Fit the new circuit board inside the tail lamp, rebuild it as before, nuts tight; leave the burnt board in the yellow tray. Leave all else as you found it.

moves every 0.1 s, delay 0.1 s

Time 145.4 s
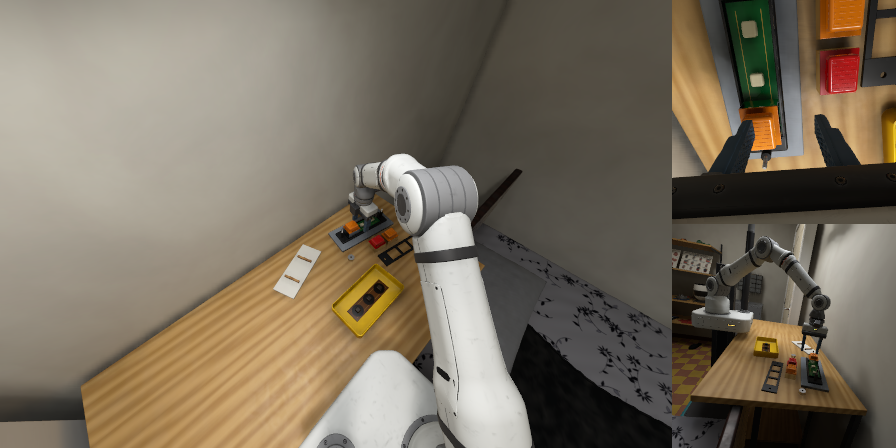C550 R525667387500600500553500415059e535560309 E545550

R538513479
R527516485
R517514491
R508508495
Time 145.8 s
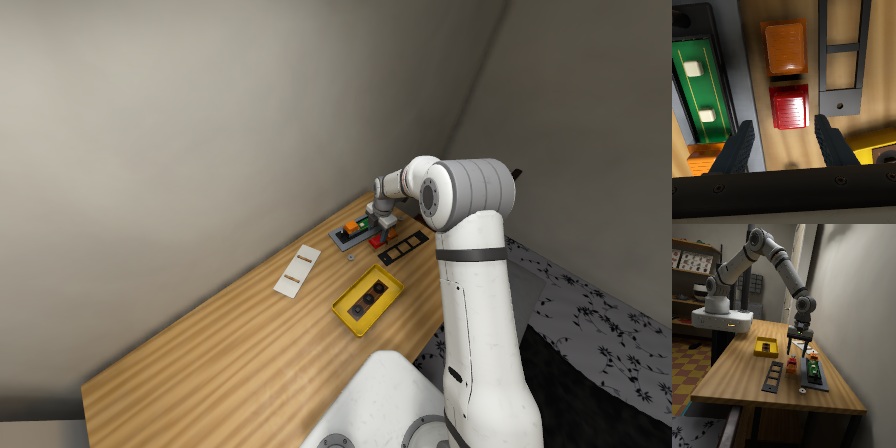C550 R539672379500600500553500415059e543555306 E545550

R502503498
hold
hold
hold
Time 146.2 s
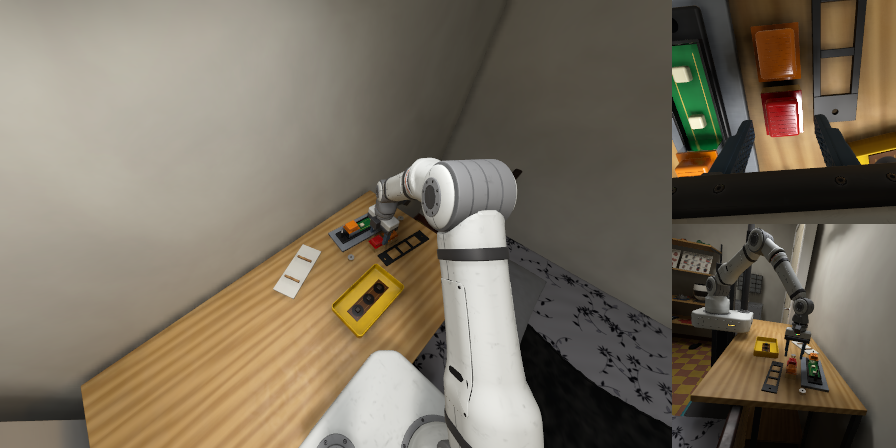C550 R540674378500600500553500415059e544555307 E545550

R500504501
R500510500
R500518500
R500523500
R499520500
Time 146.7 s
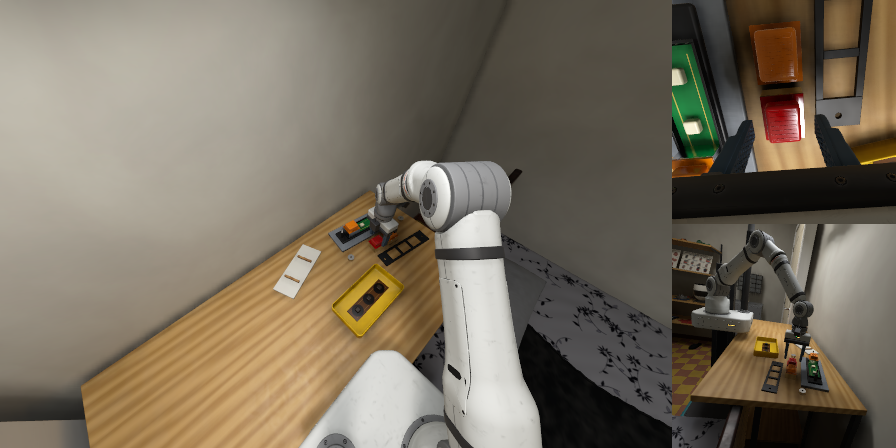C550 R540678378500600500553500415059e544558308 E545550

R499513501
R500506500
R500502500
R500501500
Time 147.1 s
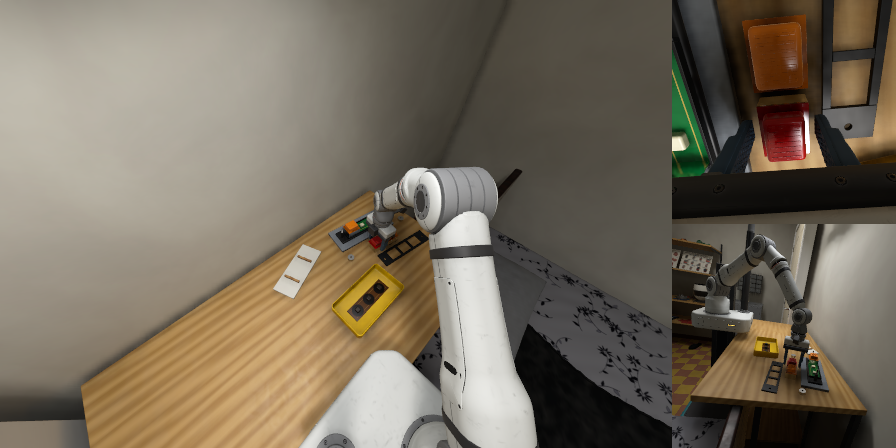C550 R540685378500600500553500415059e543562311 E545550

R500500500500500500481
hold
hold
hold
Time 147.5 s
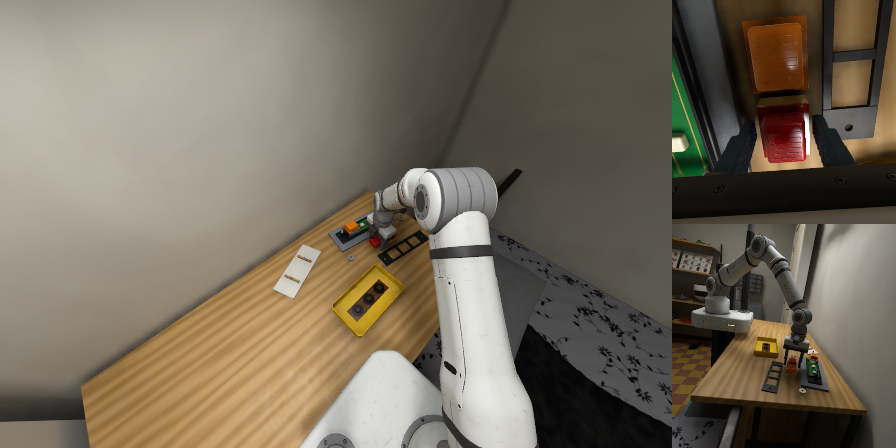C550 R540685378500600500553500415051e543562311 E545550

hold
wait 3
R500495499
R500487500
R498474503
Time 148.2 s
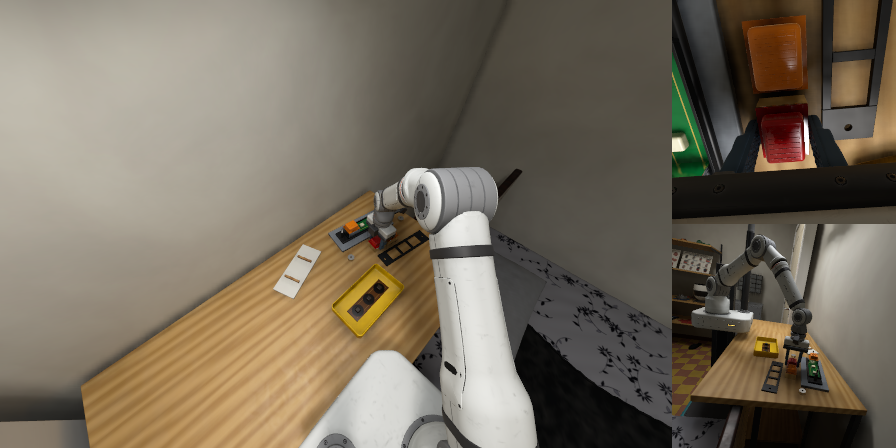C550 R540684378500600500553500415045e543561310 E545550

R496465507
R491462516
R486466525
R480476535
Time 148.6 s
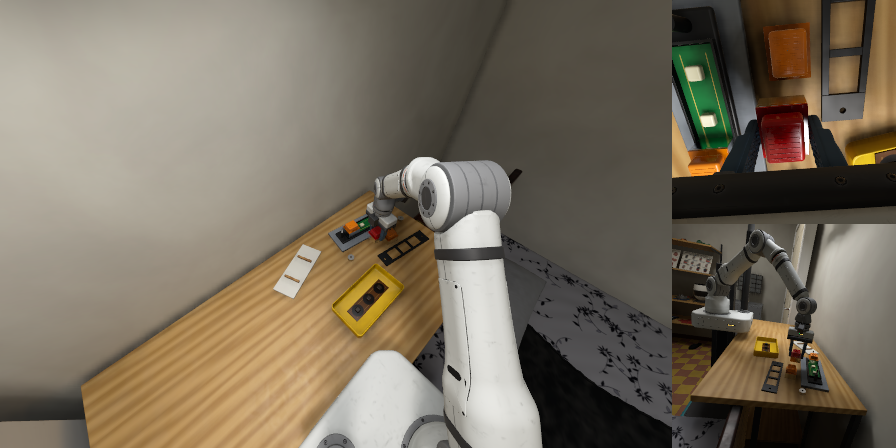C550 R538671382500600500553500415045e543557307 E545550

R478488539
R481498533
R487506524
R492516513
